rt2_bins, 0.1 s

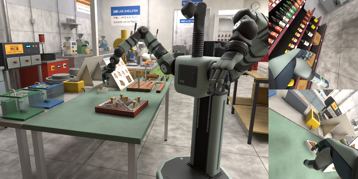R 384 -552 104, 0 0 -100, 13 -99 0, 22, tips 13 15 104, 13 64 105, 5 36 62, -8 34 55. L 502 450 264, 1 -1 -100, -100 -8 -1, 81, tips 13 10 103, 18 -89 104, 3 -89 105, -11 -90 102. Base. Camera 1069 806 411, -55 -80 -23, -82 57 0

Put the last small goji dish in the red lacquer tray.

0 127 111 128 128 127 121 186 128 128 128 128 128 128 128 128 128 128 128 128 128 128 128 128 128 128 0 128 128 128 128 128 128 128 128 128 128 128 128 128 128 128
